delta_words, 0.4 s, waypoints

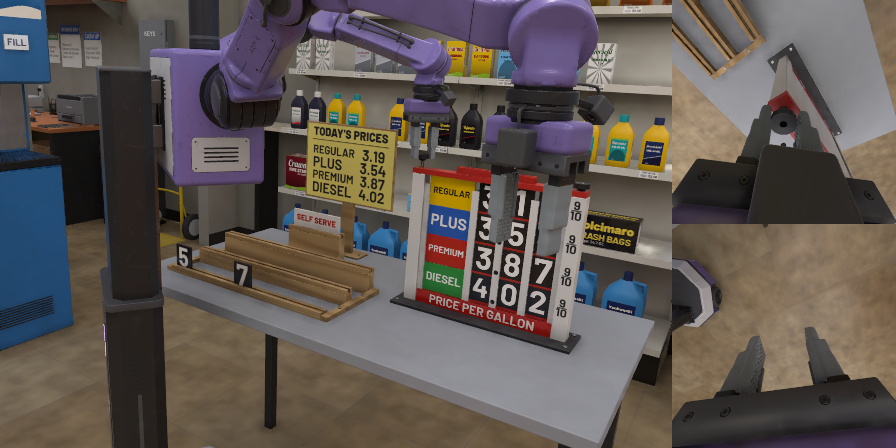R 206 168 604, 0 100 0, 65 0 -76, 47. L 210 192 1378, 0 100 0, 98 0 20, 29. Base. Camera 558, 1 26 97, 100 -4 0

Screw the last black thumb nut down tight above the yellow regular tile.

R right 0 tipaway 0 L down 12 tipaway 0 close 10 B500500500
